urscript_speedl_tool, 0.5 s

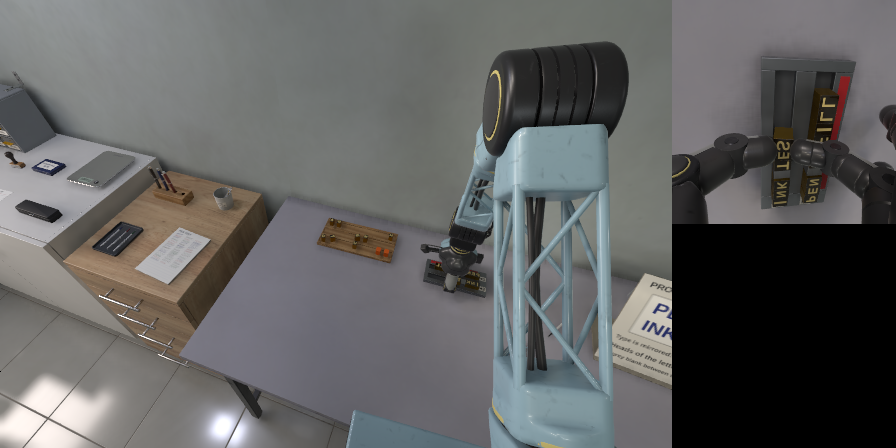R 357 854 588, 10 98 14, 31 -17 94, 10, tips 0 -18 158, 30 95 176, 0 15 160, -30 100 174. Camera 1645, 0 72 69, 100 0 0

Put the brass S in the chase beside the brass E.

speedl(in_tool([-0.005, 0.000, 0.013, 0.15, -0.01, 0.00]), a=5)
rq_move(255)
set_thumb([0.000, 0.000, 0.000])
set_index([0.000, 0.000, 0.000])
set_middle([0.000, 0.000, 0.000])
set_ring([0.000, 0.000, 0.000])
